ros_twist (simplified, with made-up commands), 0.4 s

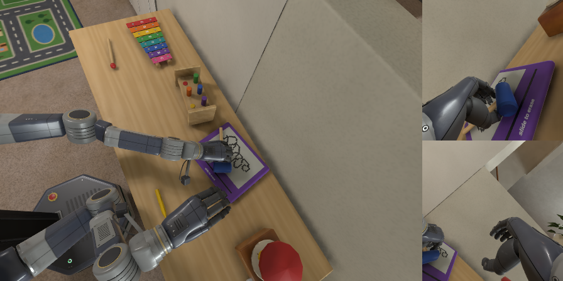R 611 -275 275, 72 -3 -70, 69 18 70, 52, tips 15 13 124, 21 80 126, 4 80 125, -13 81 121, -28 83 110. L 759 -146 45, 41 -6 -91, -82 42 -39, 27, tips 17 -28 124, 22 -71 126, 3 -69 128, -12 -71 122, -28 -73 109. Camera 534 -285 797, 28 28 -92, 88 -47 12

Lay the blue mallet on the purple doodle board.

right_twist: {linear: {x: 0.001, y: -0.001, z: -0.001}, angular: {x: 0.00, y: 0.00, z: 0.00}}
right_gripper: {position: 0.052}
right_thumb: {thumb_x: 0.000, thumb_y: 0.000, thumb_z: 0.000}
right_index: {index_x: 0.000, index_y: 0.000, index_z: 0.000}
right_middle: {middle_x: 0.000, middle_y: 0.000, middle_z: 0.000}
right_ring: {ring_x: 0.000, ring_y: 0.000, ring_z: 0.000}
right_little: {little_x: 0.000, little_y: 0.000, little_z: 0.000}
left_twist: {linear: {x: -0.020, y: 0.014, z: 0.079}, angular: {x: 0.00, y: 0.00, z: 0.00}}
left_gripper: {position: 0.050}
left_thumb: {thumb_x: 0.001, thumb_y: 0.021, thumb_z: 0.001}
left_index: {index_x: 0.000, index_y: -0.017, index_z: 0.000}
left_middle: {middle_x: 0.001, middle_y: -0.018, middle_z: 0.002}
left_ring: {ring_x: 0.000, ring_y: -0.017, ring_z: 0.000}
left_little: {little_x: 0.002, little_y: -0.017, little_z: 0.000}
